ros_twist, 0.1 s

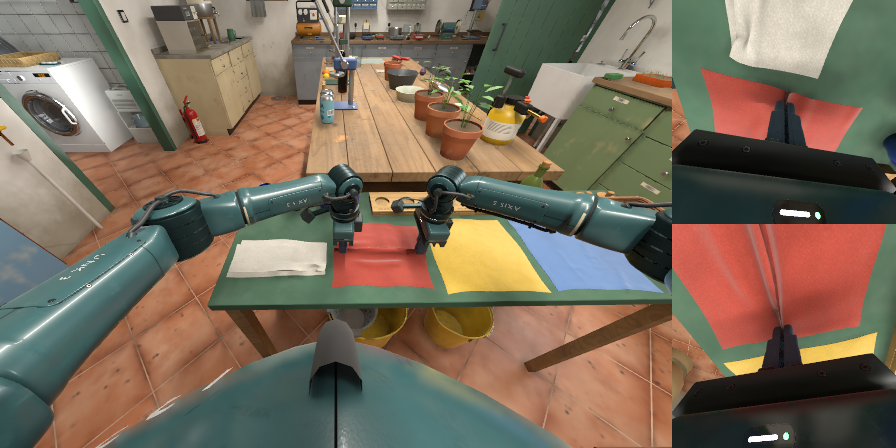R 491 -227 824, 0 -1 -100, 100 -2 0, 3. L 496 -19 824, 0 0 -100, 100 -3 0, 2. Base. Head 0 45. Camera 111 0 1298, 71 0 -71, 0 -100 0

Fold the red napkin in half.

right_twist: {linear: {x: 0.002, y: 0.002, z: 0.073}, angular: {x: 0.00, y: 0.00, z: 0.00}}
right_gripper: {position: 0.006}
left_twist: {linear: {x: 0.008, y: 0.001, z: 0.071}, angular: {x: 0.00, y: 0.00, z: 0.00}}
left_gripper: {position: 0.005}
cmd_vel: {linear: {x: 0.000, y: 0.000}, angular: {z: 0.00}}
head: {pan: 0.00, tilt: 0.00}
